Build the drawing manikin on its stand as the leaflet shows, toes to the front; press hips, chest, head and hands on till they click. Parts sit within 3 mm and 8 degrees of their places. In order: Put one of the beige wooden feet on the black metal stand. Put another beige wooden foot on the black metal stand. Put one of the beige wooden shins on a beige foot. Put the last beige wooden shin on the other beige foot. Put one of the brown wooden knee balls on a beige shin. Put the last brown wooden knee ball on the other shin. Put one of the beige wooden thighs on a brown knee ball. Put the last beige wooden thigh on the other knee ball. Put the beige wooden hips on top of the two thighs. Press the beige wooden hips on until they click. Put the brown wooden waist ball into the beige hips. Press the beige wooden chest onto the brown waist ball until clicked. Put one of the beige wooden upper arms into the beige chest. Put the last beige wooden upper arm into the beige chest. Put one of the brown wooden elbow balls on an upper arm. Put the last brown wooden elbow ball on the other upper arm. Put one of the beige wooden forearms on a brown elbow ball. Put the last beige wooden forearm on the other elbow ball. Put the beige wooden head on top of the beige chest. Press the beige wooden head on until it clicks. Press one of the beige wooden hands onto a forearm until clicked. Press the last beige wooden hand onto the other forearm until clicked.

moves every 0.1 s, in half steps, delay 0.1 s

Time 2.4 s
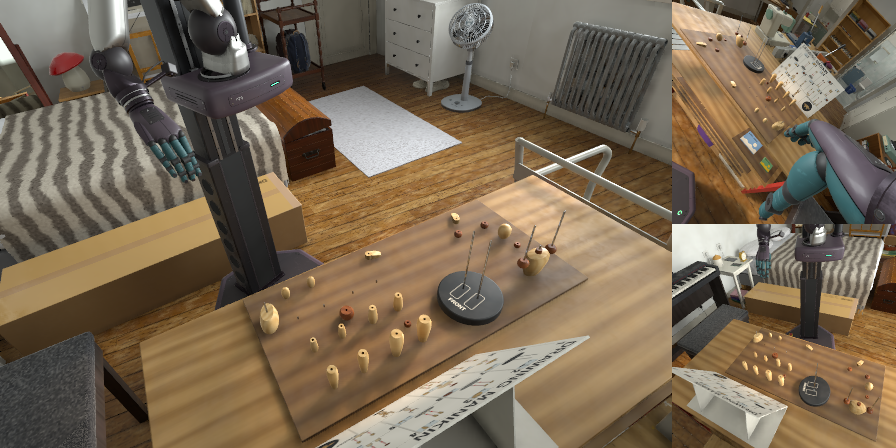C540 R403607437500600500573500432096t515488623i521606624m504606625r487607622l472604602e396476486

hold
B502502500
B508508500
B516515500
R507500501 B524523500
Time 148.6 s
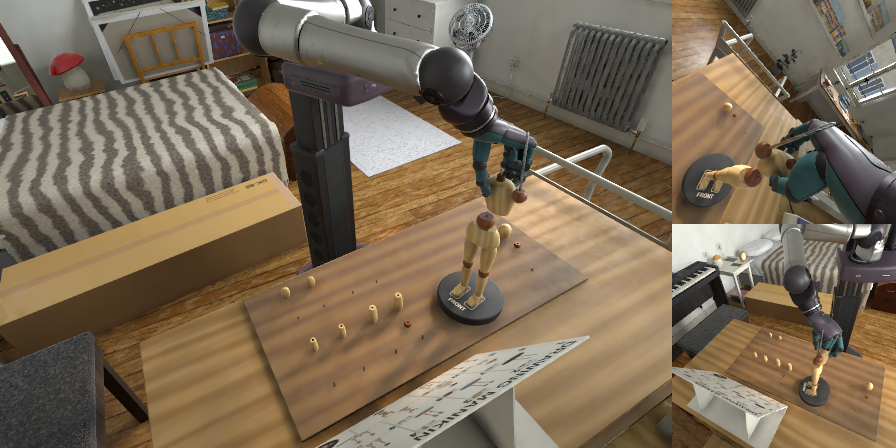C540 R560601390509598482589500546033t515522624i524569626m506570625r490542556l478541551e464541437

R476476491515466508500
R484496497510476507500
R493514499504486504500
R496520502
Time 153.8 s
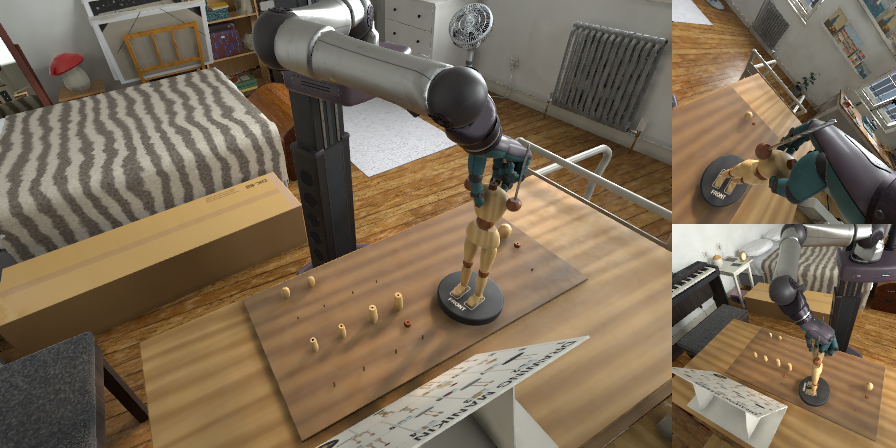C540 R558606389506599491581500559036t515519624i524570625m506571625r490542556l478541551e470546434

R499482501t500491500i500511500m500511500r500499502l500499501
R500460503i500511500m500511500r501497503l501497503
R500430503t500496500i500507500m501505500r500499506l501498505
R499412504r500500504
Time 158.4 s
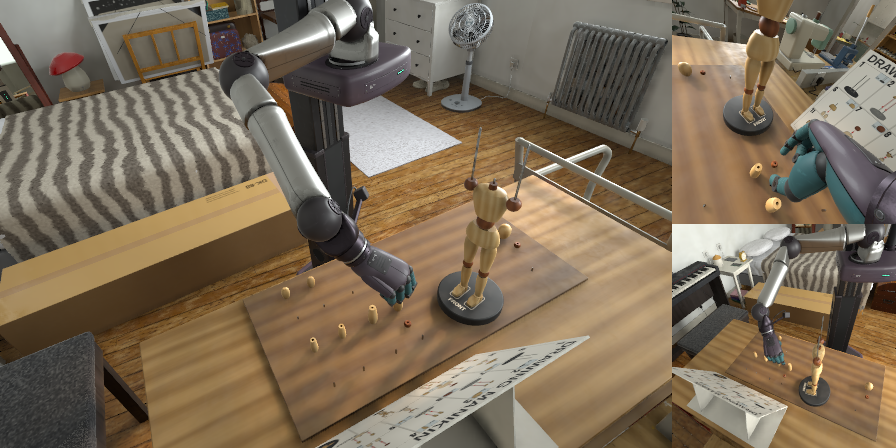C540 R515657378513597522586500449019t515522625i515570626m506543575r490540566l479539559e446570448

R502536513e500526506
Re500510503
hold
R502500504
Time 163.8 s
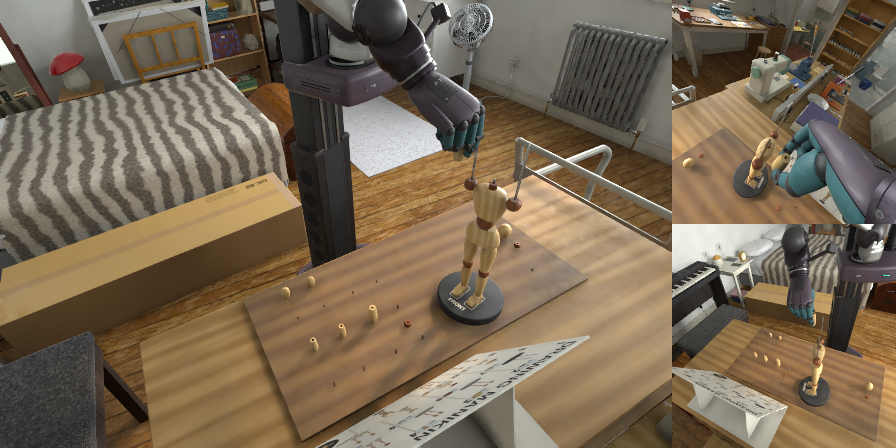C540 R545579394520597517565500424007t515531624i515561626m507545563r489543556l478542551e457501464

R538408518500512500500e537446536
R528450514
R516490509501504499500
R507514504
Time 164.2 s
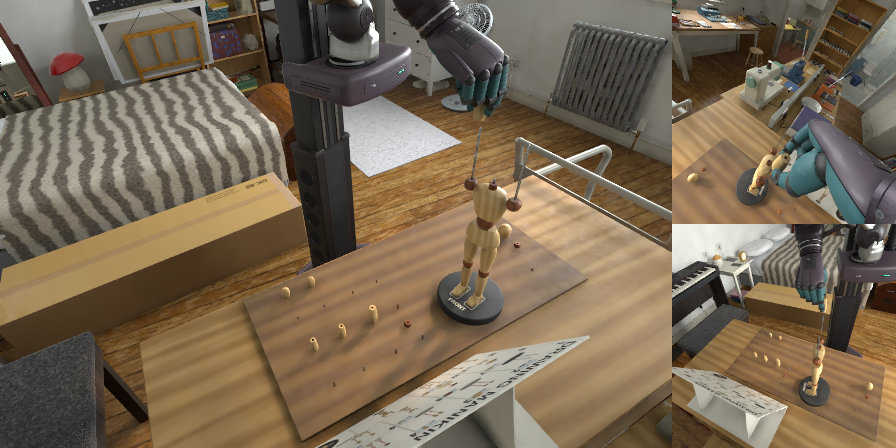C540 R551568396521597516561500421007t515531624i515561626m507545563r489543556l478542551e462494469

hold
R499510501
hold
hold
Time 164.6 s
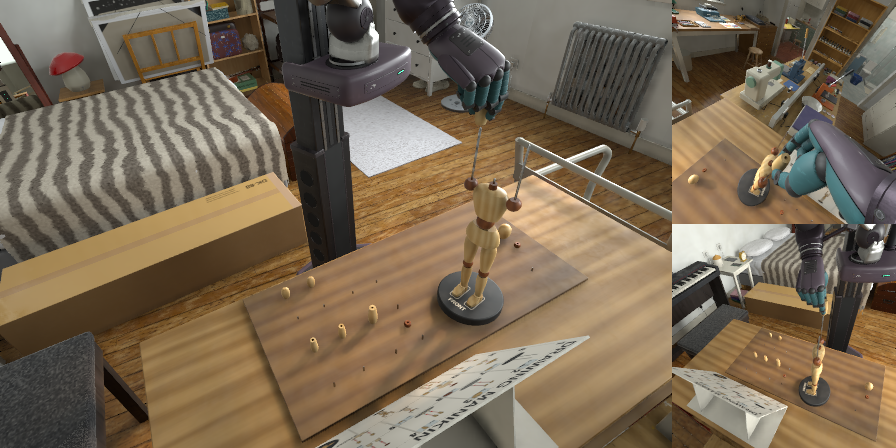C540 R551570396521596516561500421007t515531624i515561626m507545563r489543556l478542551e462494468

R500500503
hold
R501500501499500501500
R501502501500500503500
R503506503502500504500
R503510503
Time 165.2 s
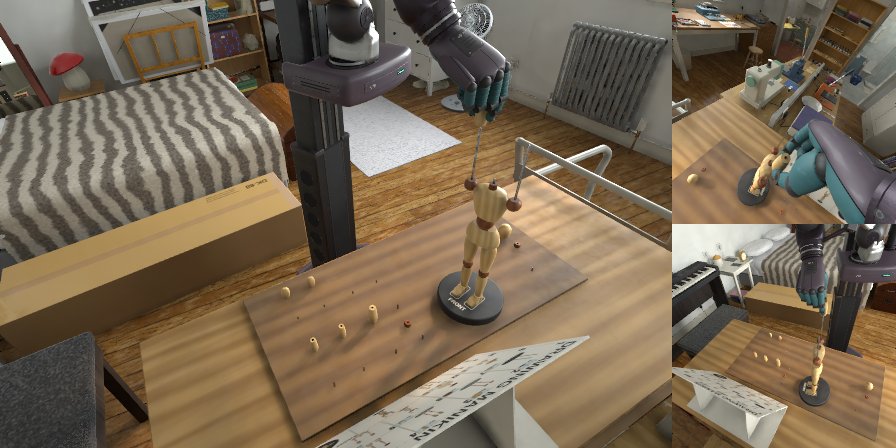C540 R551570396520597516561501421007t515531624i515561626m507545563r489543556l478542551e463494468

R501510501
R499510501
R499508501
R500508503
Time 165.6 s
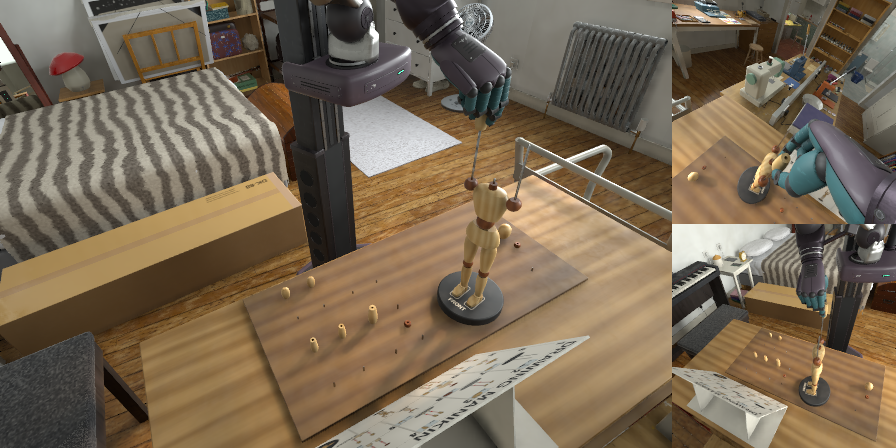C540 R551572396519597517561502421007t515531624i515561626m507545563r489543556l478542551e464494467

R500506503
hold
hold
hold
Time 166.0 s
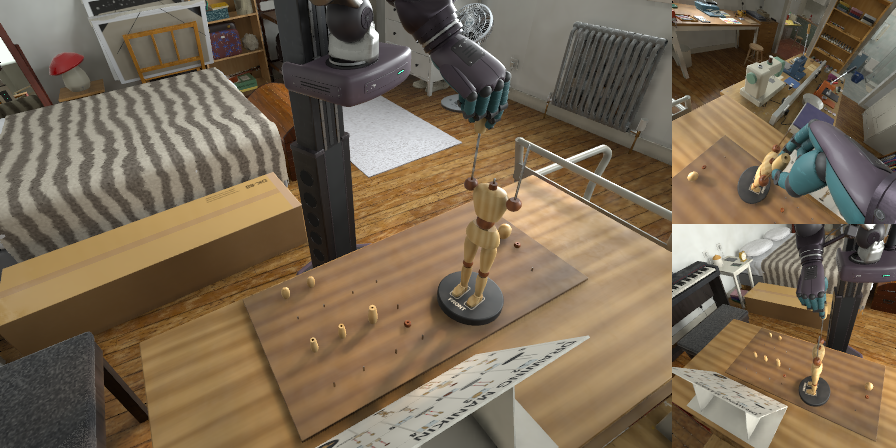C540 R551573396519597517561502421007t515531624i515561626m507545563r489543556l478542551e464495467

R500516503
R500534503
R500558503
R500574503
R499586501
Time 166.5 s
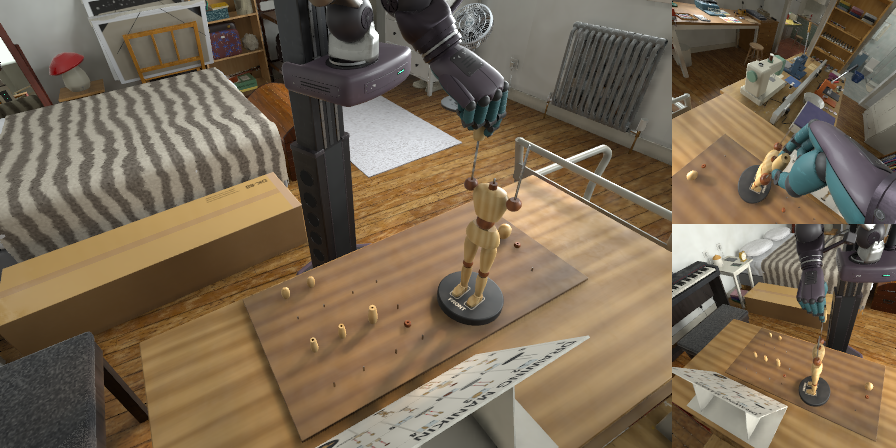C540 R552580396519597517561502421007t515531624i515561626m507545563r489543556l478542551e464497464

R500588503
R499576501
R500560503
R499536504
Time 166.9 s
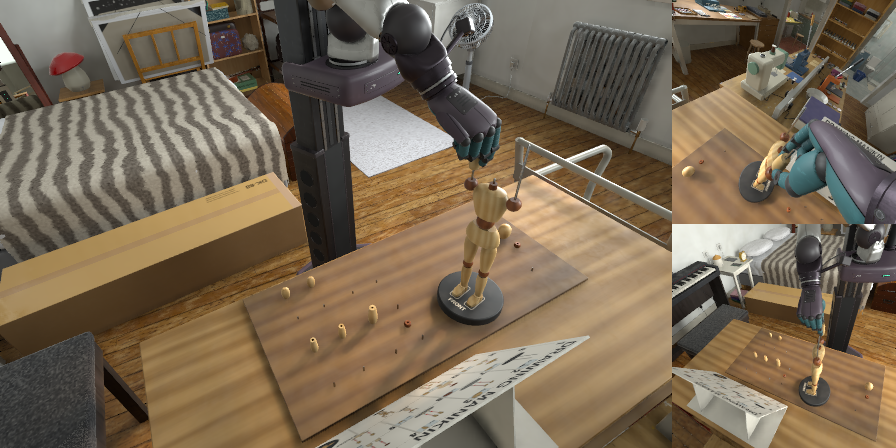C540 R552594395519597517561502421007t515531624i515561626m507545563r489543556l478542551e466501458

hold
hold
hold
R499498501
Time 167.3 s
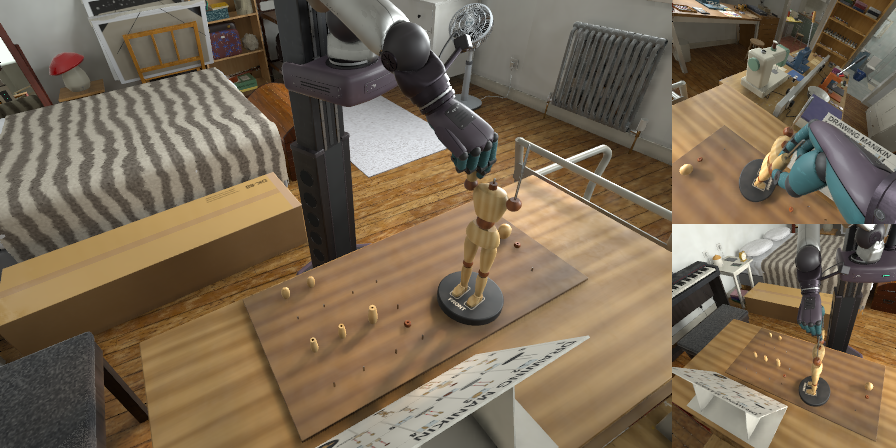C540 R552597396519597517561502421007t515531624i515561626m507545563r489543556l478542551e466501457

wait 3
R499498501
hold
hold
R500500503t500506498i501494498
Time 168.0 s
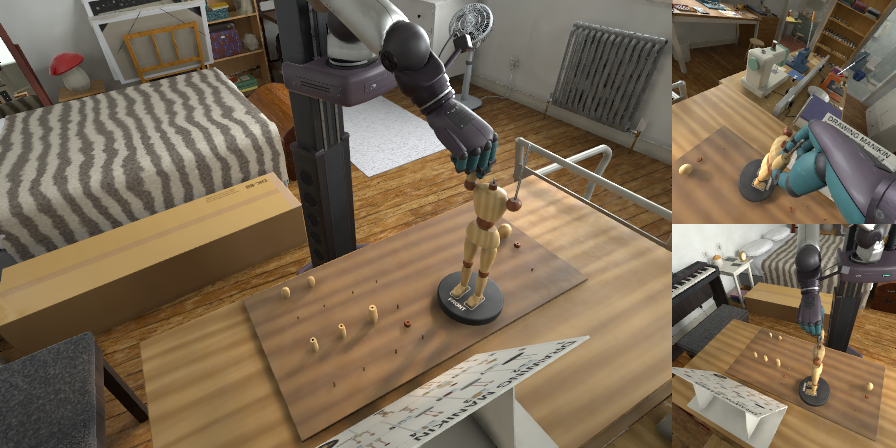C540 R551597395519597517561502421007t515531624i515561626m507545563r489543556l478542551e466501457

Rt501500500i500499500
R500502503t500498500i500502500
R497498500t500496500i499504500
R481490491497502500500t500494500i500508500m500500502r500499502l500499501
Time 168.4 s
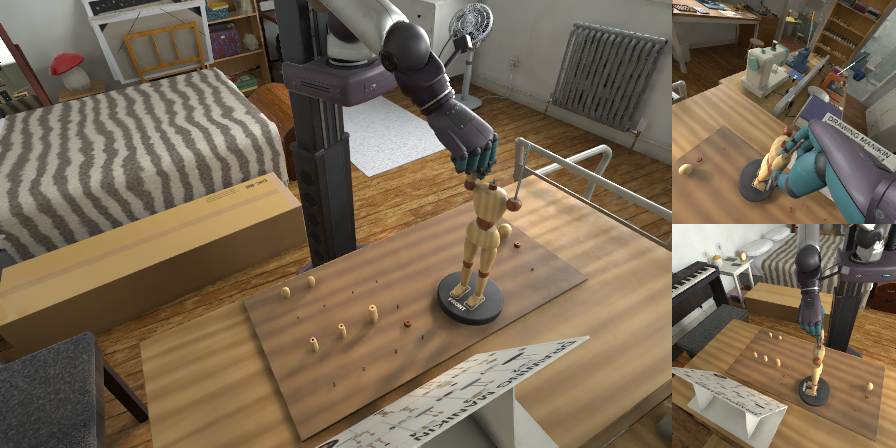C540 R551597395519597517561502421011t515528624i515563626m507545563r489543556l478542551e466501457

R461486478496504499500i500507500m500501504r500498506l501497503e467512510
R436508472498516496500t500499500i500504500m500500505r500499504l501498505
R419540470500528494500m500498508r500500503
R412572475503540494500i500499500m500497505r500499505l500500502
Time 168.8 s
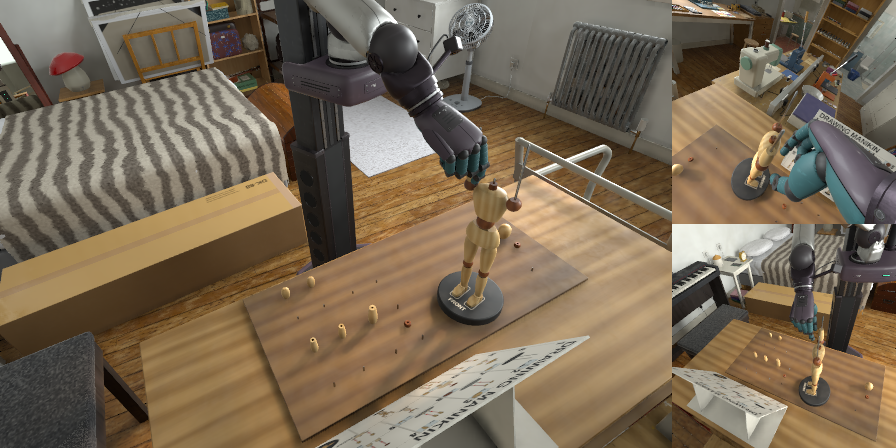C540 R543599391522597514555500416018t515524624i515570626m507544569r490541561l479539555e461503459

R413590480503546494500m500499504l500500502
R416598486503548494500m499500502
R416602489501548493500r500500502l501500502
R417602490501548493500m500501502
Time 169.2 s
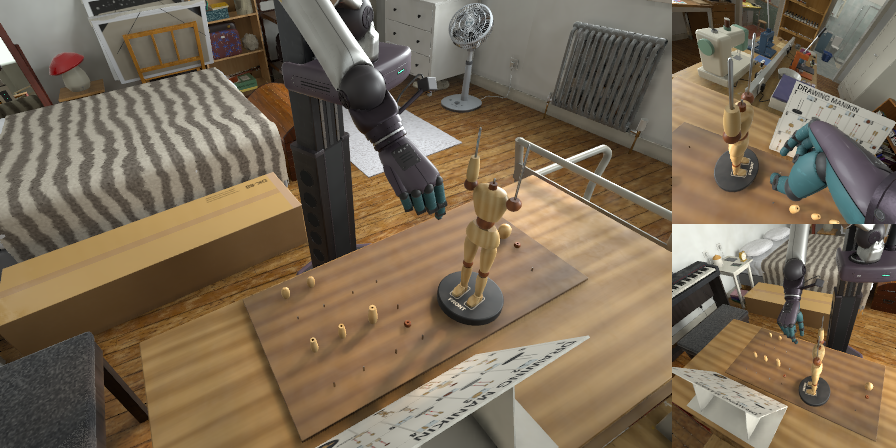C540 R529614387529595509531500405016t515525624i515569626m506543573r490540565l478539558e464504456

R416602489501548493500l500500502
R417602487500550494500
R416602489500550494500l500500501
R416602489500548494500
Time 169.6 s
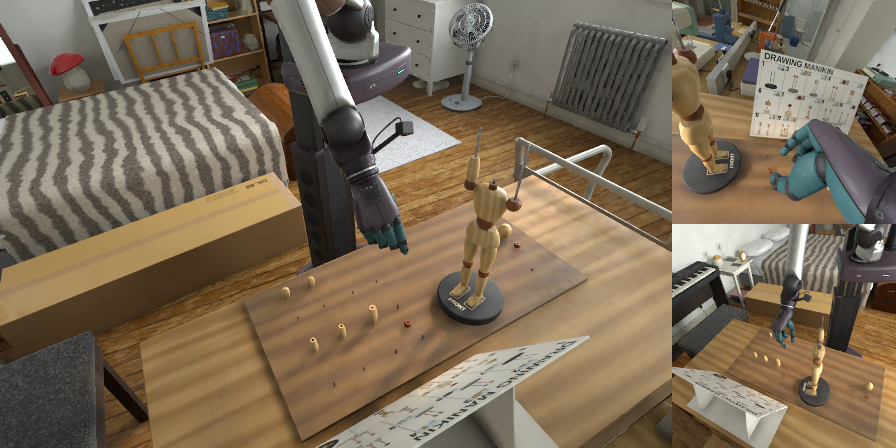C540 R516632384535594501503500400016t515525624i515569626m507544574r490540566l478539559e470509449

R416602489498548493500
R419604488497548494500
R423604490497548494500
R440598489498540496500
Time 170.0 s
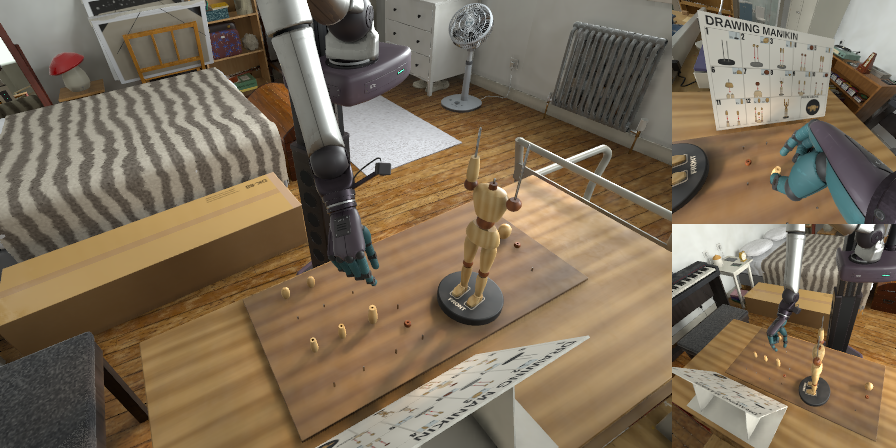C540 R502649381538592490475500403016t515525624i515569626m507544574r490540566l478539559e470521441

R458588489498532496500
R483568492499520499500
R500546494
R507524498
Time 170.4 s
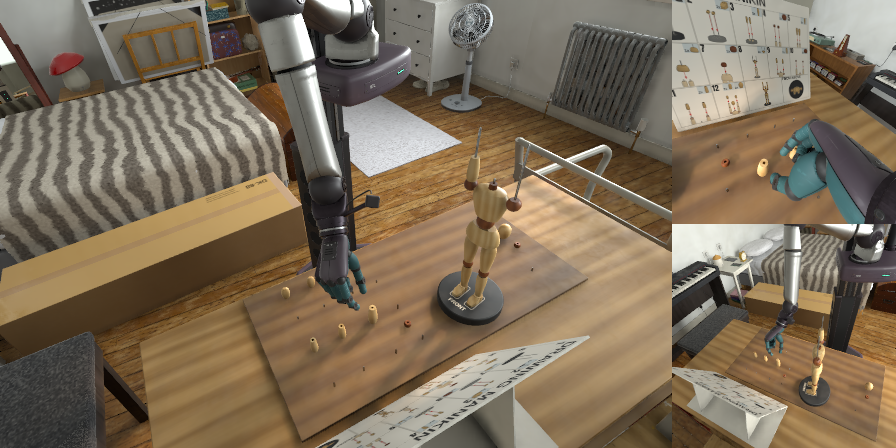C540 R497662379538591484462500408016t515525624i515569626m507544574r490540566l478539559e471532436

hold
hold
hold
hold
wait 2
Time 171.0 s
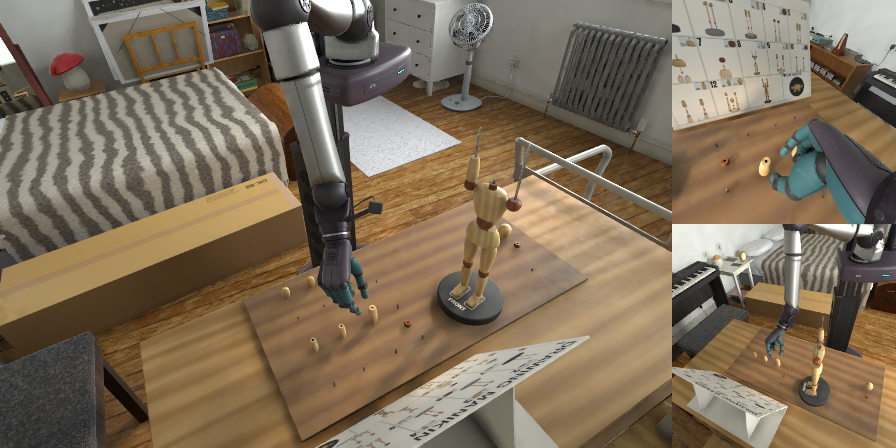C540 R498663379537591484461500408016t515525624i515569626m507544574r490540566l478539559e472534435

R503498503
hold
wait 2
R507510501t500498500i500502499
R514522499
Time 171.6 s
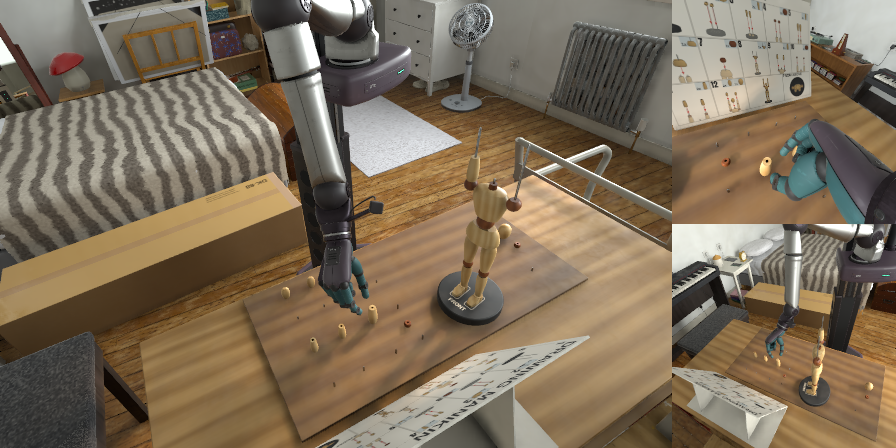C540 R498664379537591484461500408017t515524624i515569626m507544574r490540566l478539559e473534435

R521534498i500502500
R524538495
R522536496
R518530495
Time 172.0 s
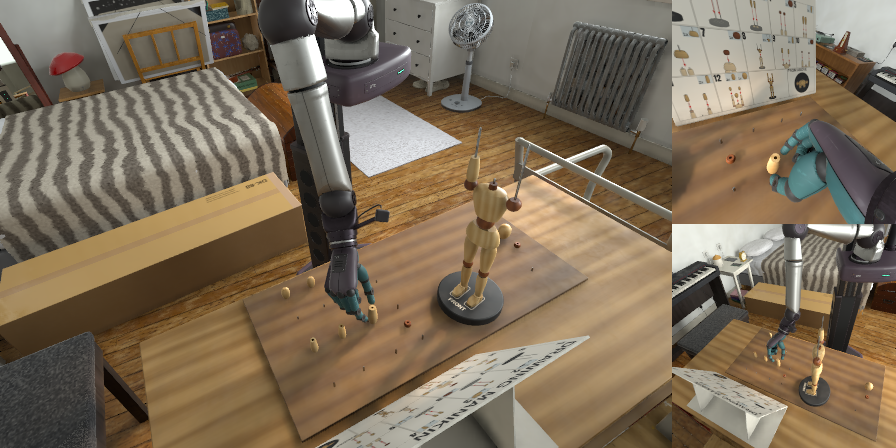C540 R502670378538591484461500408020t515523624i515571626m507544574r490540566l478539559e476540433

R510518498
hold
hold
hold
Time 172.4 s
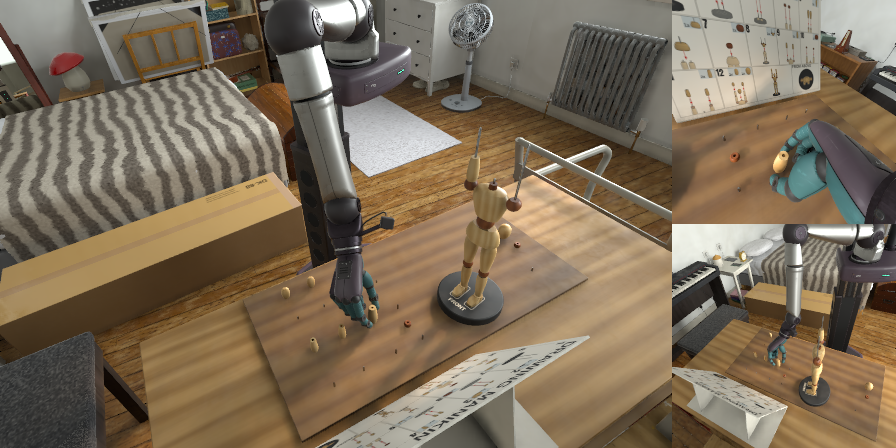C540 R503672377537591484461500408020t515523624i515571626m507544574r490540566l478539559e477542432

Rt500505500i500495500
hold
Rt500505500i500494500
Rt500504500i500494500
Rt500504500i500494500
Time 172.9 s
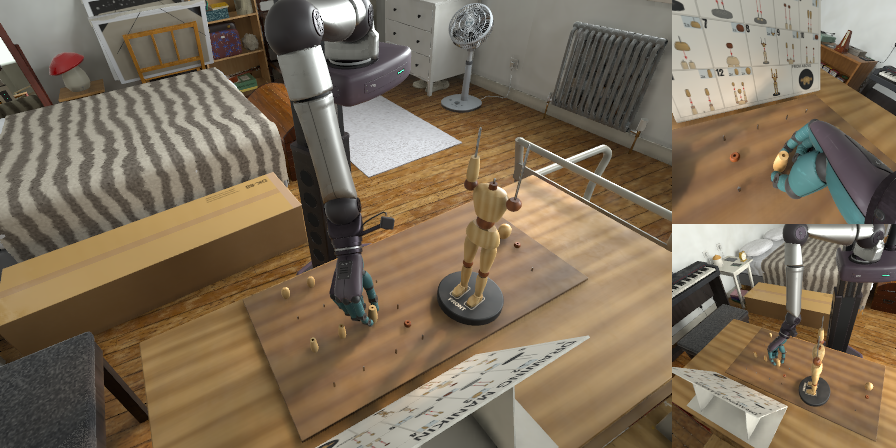C540 R503672377537591484461500408010t515529624i515564626m507544574r490540566l478539559e477542432

Rt500504500i500494500
Rt499500500i500497500
Rt500504499i501494498m500500499r500500499
Rt501509497i502490496m500500497r500500497l501501498
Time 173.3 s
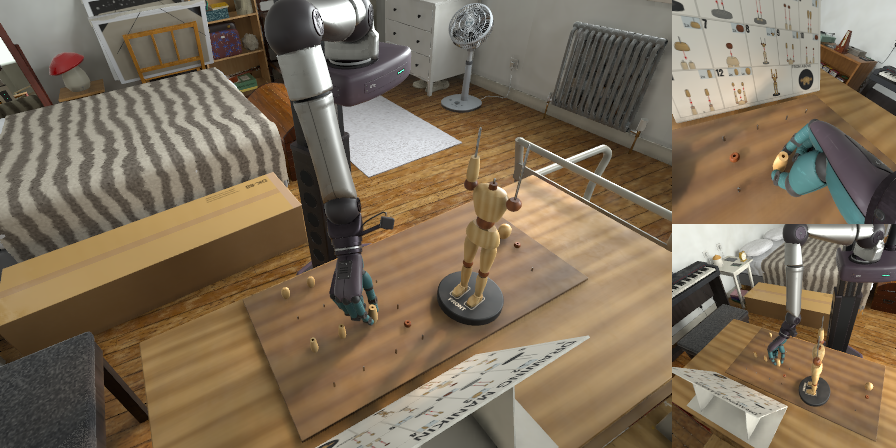C540 R503672377537591484461500408008t515530625i515562626m507544574r490540566l478539559e477542432

Rt501512496i502487495
Rt501511497i502488496m500500497r500500497l501501497
Rm500500497r500500497
Rm500500497r500500497l500500498
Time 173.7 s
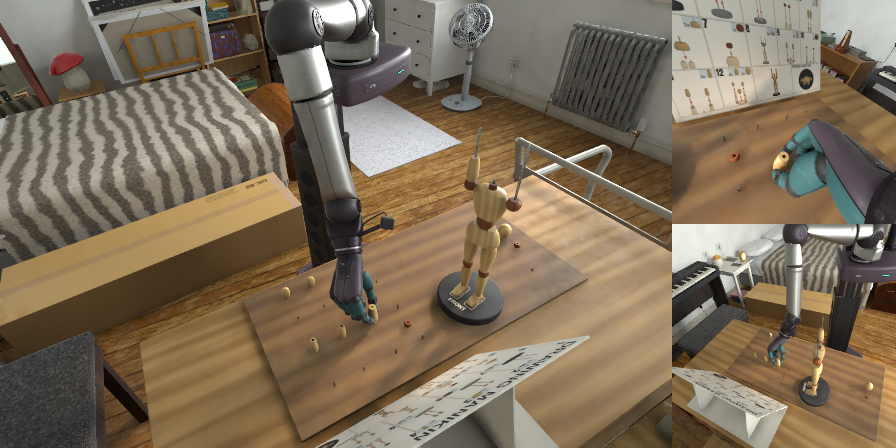C540 R503672377537591484461500408007t515531624i516561625m507544570r490540562l479540556e477542432

Rm500500497r500500497l500500498
hold
Rm500500497r500501497l500501498
hold
R500488503m500500497r500501498l500501498
R500470503
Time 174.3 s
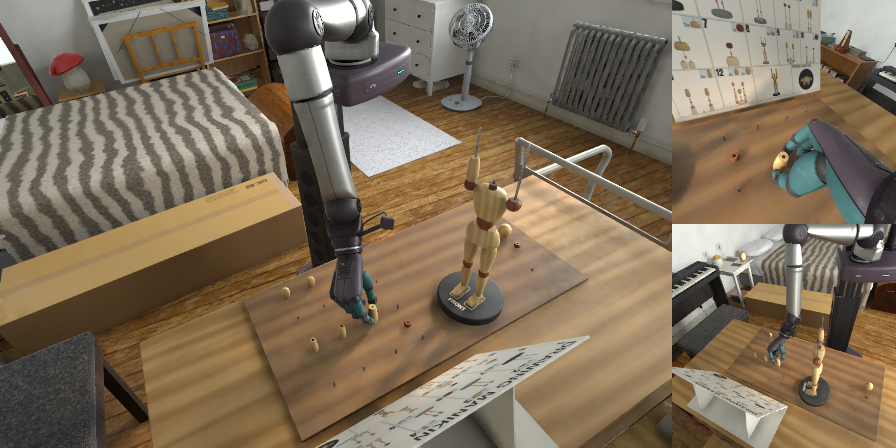C540 R503672377537591484461500408007t515531624i516561625m507544566r490541558l478541553e477542432

R507442504t502510497m500500497r500501498l500501498
R519418503500496500500
R534398501500492500500
R550388502500488500500m500501500r500502500
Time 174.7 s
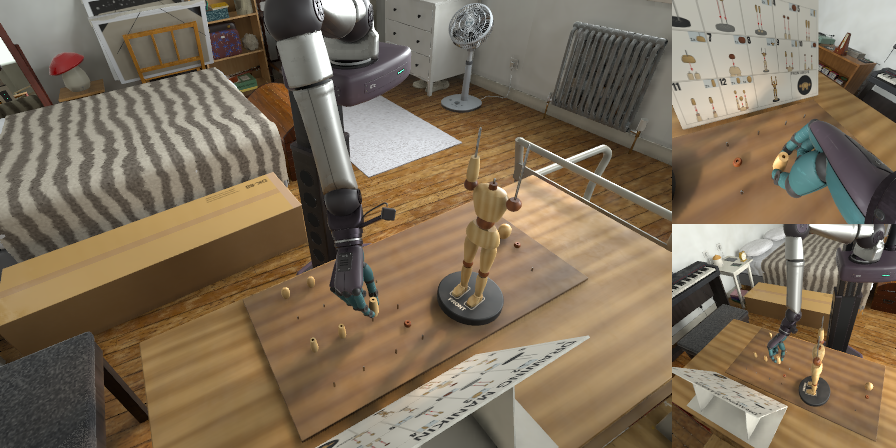C540 R505663377538591485462500407007t515531624i516561625m507544563r490542556l478542551e479531434

R560384503500484500500
R567382504500482500500
R570382504500482500500
R572382504500482500500
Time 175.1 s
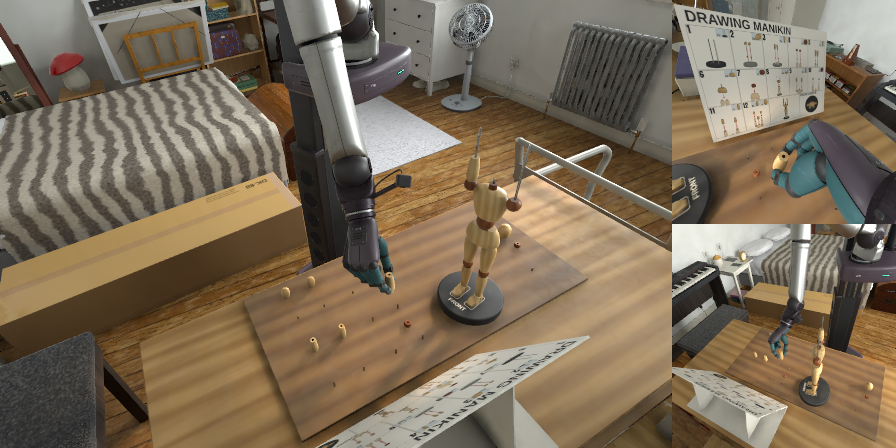C540 R515644377538591488470500405007t515531624i516561625m507545563r490543556l478542551e485514440

R572382504500482500500
R571382502500482500500
R570382504501482499500
R570382504501482499500
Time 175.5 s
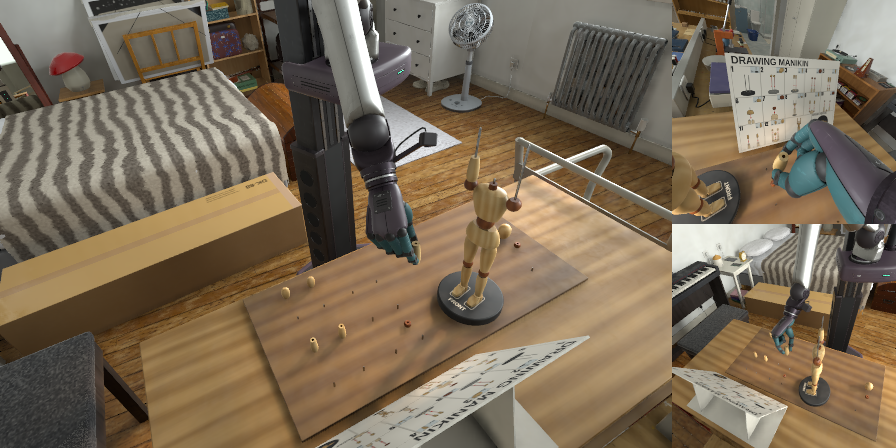C540 R527624378539592492480500402007t515531624i516561625m507545563r490543556l478542551e491500449

R571382505500482500500
R572384504500482500500
R571382502500482500500
R571382502500482500500
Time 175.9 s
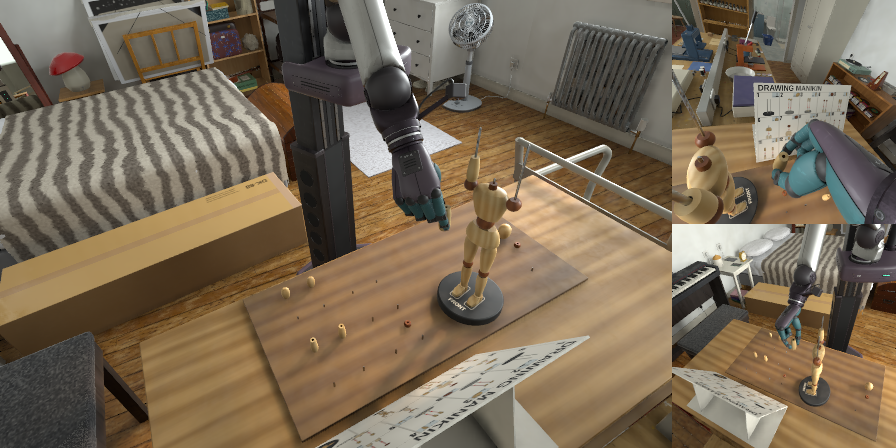C540 R539605378540592496490500400007t515531624i516561625m507545563r490543556l478542551e495489459

R570382504500482500500
R570382504500482500500
R570384504500482497500
R571384502500482497500
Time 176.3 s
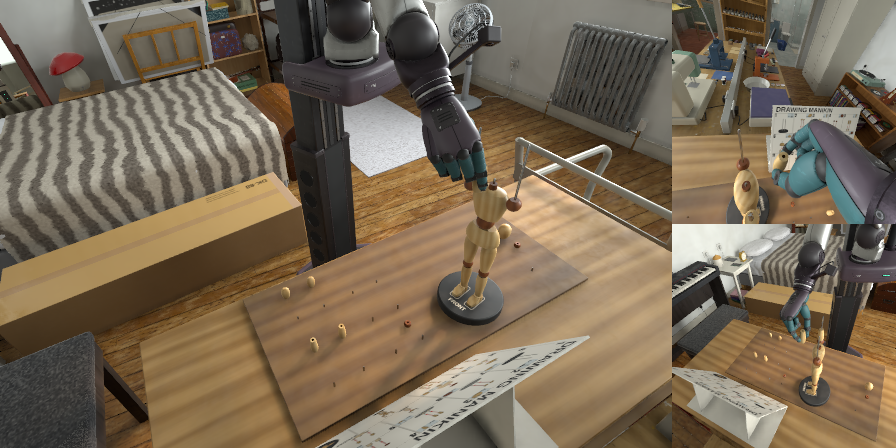C540 R551586378540592500501500400007t515531624i516561625m507545563r490543556l478542551e497482468

R567398504500482500500
R560416503500484500500
R545450503500488500500
R526486502
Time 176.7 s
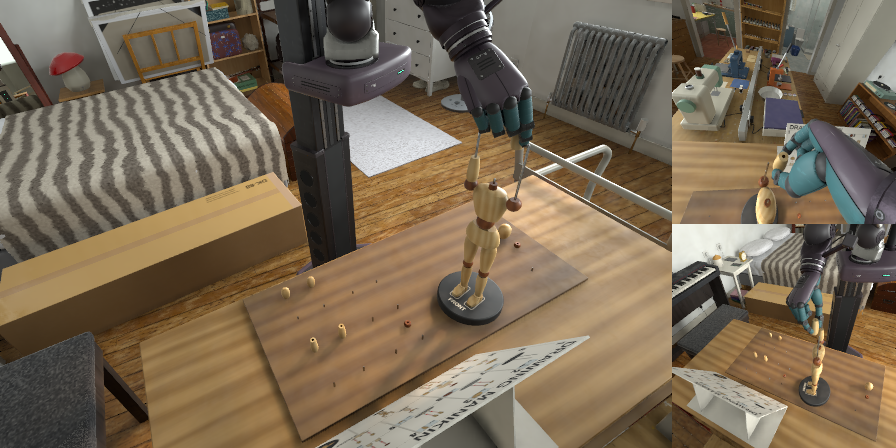C540 R562569379540592504510500401007t516531624i516561625m507545563r490543556l478542551e499480472

R511508502
hold
hold
hold
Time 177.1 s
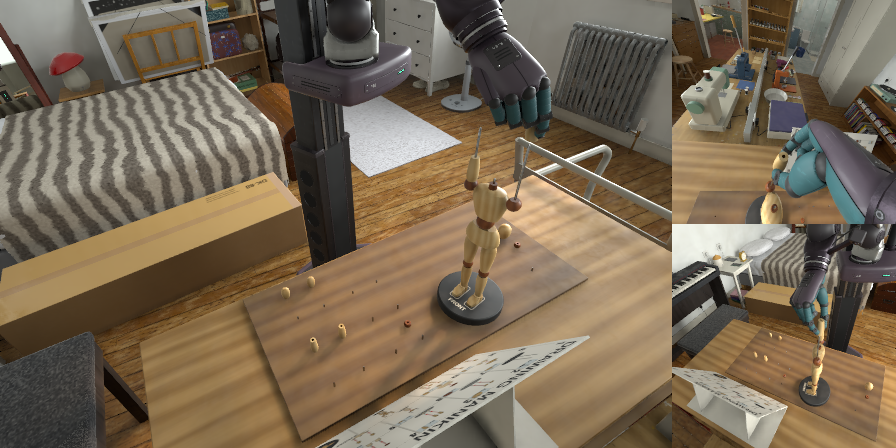C540 R564570379540591505512500401007t516531624i516561625m507545563r490543556l478542551e499481471

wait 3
R497500503
R496500502
hold
hold
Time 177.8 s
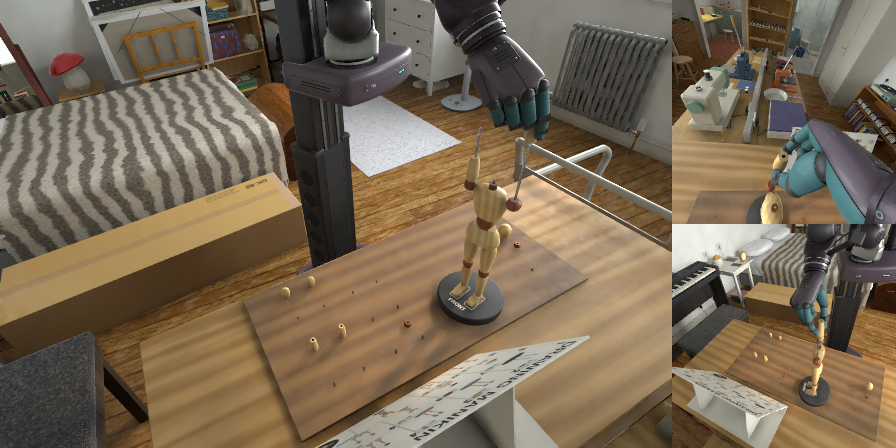C540 R564570379540591505512500401007t516531624i516561625m507545563r490543556l478542551e499481471

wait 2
R500502503501500501500
R500504503502500504500
R500508503
R499508501
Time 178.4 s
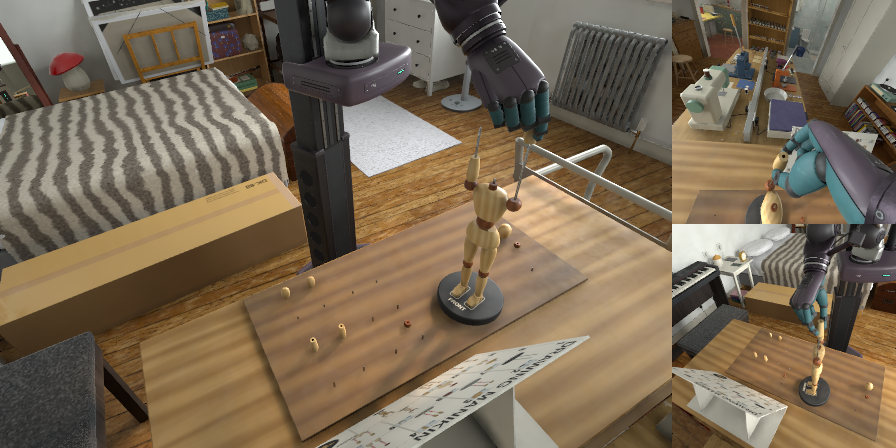C540 R564571379539592506512501401007t516531624i516561625m507545563r490543556l478542551e500481470

R499508501501500501500
R499508501
R499508501
R499508501
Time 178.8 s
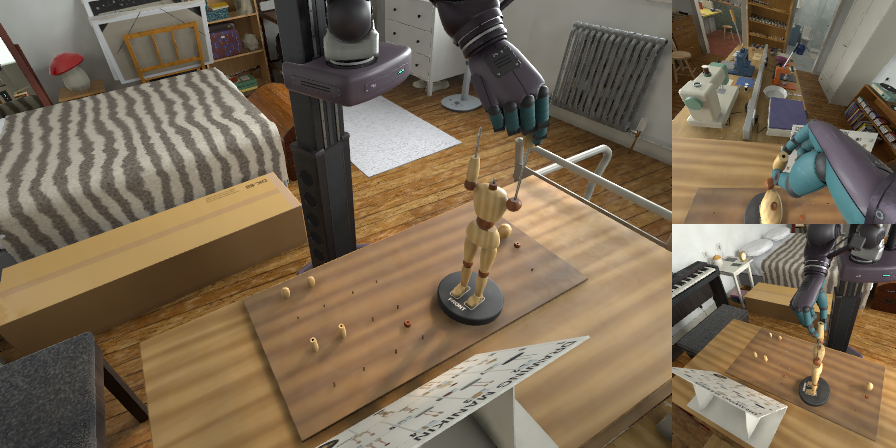C540 R564572379538592506512502401007t516531624i516561625m507545563r490543556l478542551e500481470

hold
hold
hold
hold
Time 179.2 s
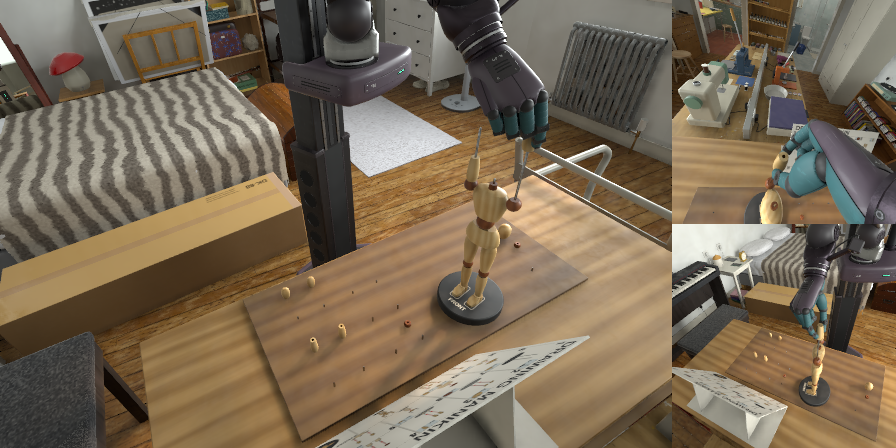C540 R564573379538592506512502401007t516531624i516561625m507545563r490543556l478542551e500482469

R499516504
R500534503
R500560503
R499576501
R496586502
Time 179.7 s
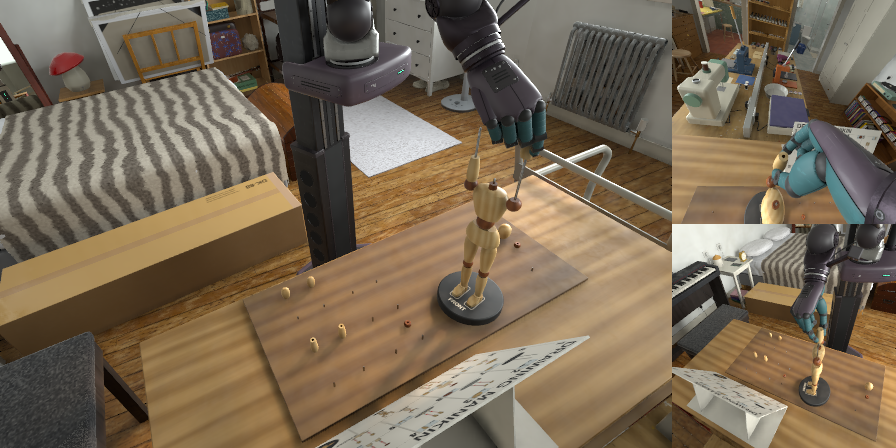C540 R564580379538592506512502401007t516531624i516561625m507545563r490543556l478542551e501484465

R497586503
R497576503
R499558501499500499500
R499534501
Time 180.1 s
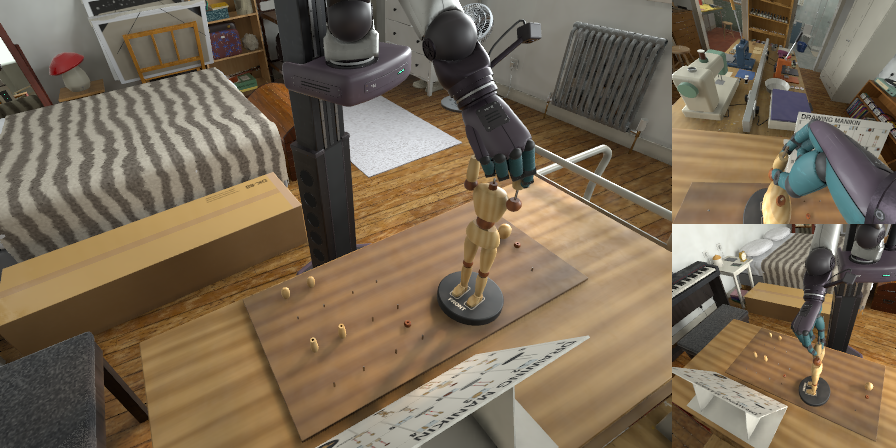C540 R564594379538592506512502401007t516531624i516561625m507545563r490543556l478542551e502489458

hold
hold
hold
R500500503
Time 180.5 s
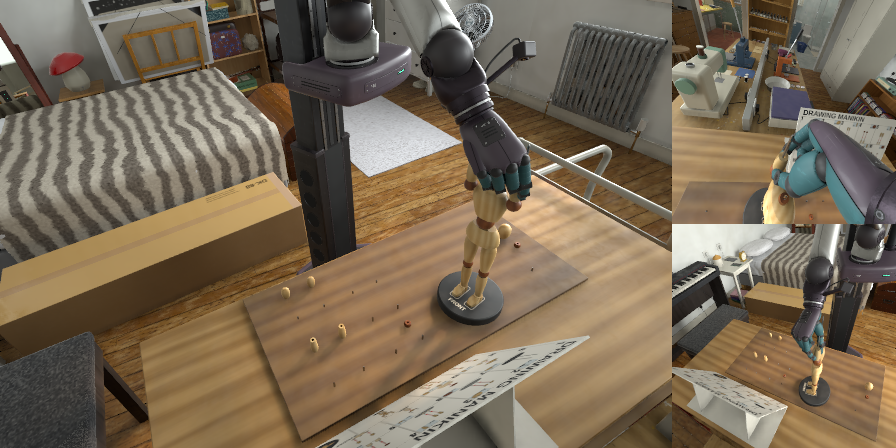C540 R564597379539592506512501401007t516531624i516561625m507545563r490543556l478542551e502490457

hold
Rt502509498i501492498
Rt501499501i499505502m500499501
Rt500484503i498521503m500499505r500498502l501499501
Rt499467501i499536499m499499508r500499504l500499501
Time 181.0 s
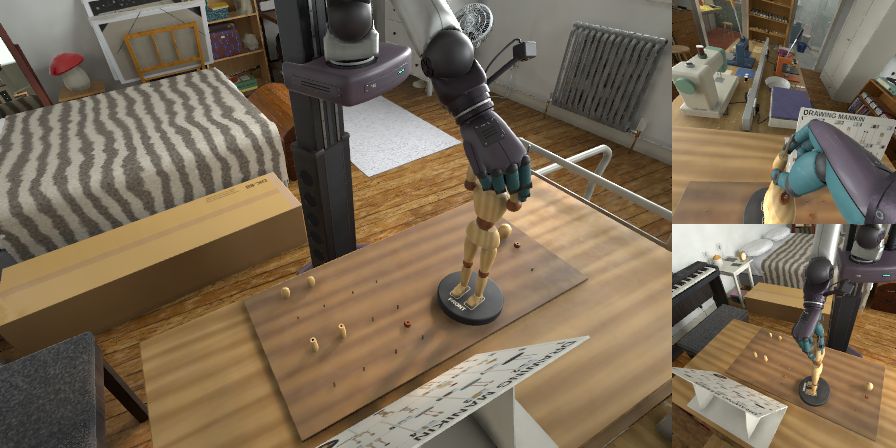C540 R564597379539592506512501401015t516527626i515569628m507544564r490543557l478542551e502490457

Rt499464498m499499508r500499506l501497505
Ri501523496m500500506r500499504l500498504
Rt500486497m500500504r500500502l500499503
Rr500500502l500500502
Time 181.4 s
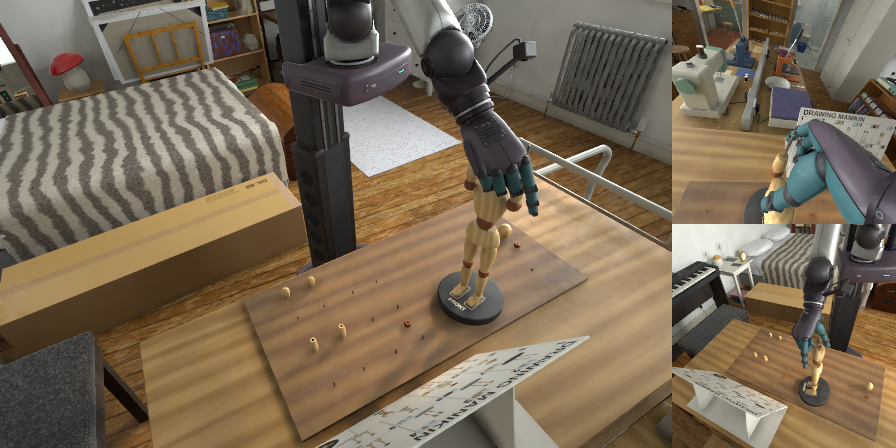C540 R564597379539592506512501401068t515491624i515604624m506544573r490541562l478539556e502490457

hold
Rr500500502l501500502
R496496502t500510502i500490502r500499503l501500503
R486482501t500516500i500482498
R469468496499500499500t500515498i500484496
